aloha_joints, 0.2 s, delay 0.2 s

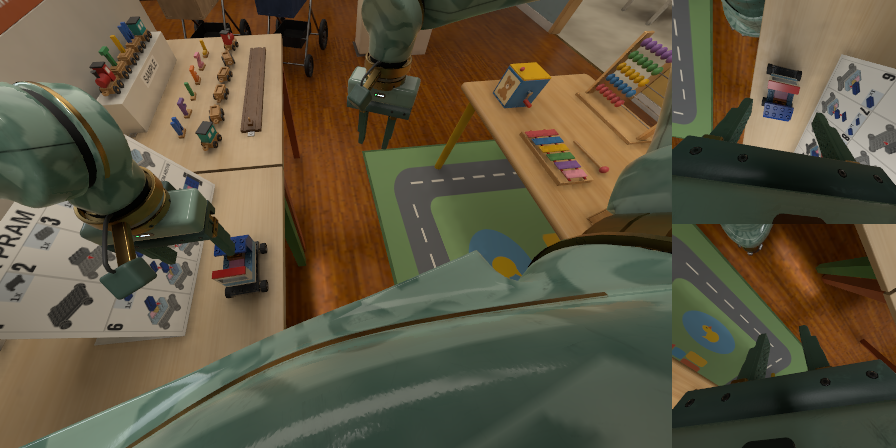R joints 126 47 -124 112 -100 86 -107, 440 -240 230, 0 0 -100, 66 75 0, 39. L joints 104 38 -93 135 129 -106 117, 317 123 232, 0 1 -100, 22 98 1, 78. Torso joints 357. Base. Camera 120 -25 555, 44 -18 -88, -38 -93 0
[1.823, 0.658, -1.628, 2.349, 2.258, -1.846, 2.050, 0.71, 2.202, 0.829, -2.172, 1.960, -1.747, 1.506, -1.870, 0.36, 0.357, 0.000, 0.000, 0.000]

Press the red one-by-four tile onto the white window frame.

done
